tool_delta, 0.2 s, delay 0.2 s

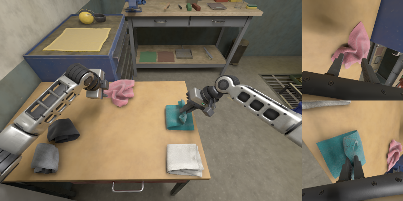R 144 479 357, -53 84 9, -84 -54 6, 8. L -212 434 449, 4 83 56, 7 -56 82, 46. Base. Head 0 49. Camera 1347, 0 75 66, 100 0 0

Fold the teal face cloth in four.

R501467509485500501497 E499501
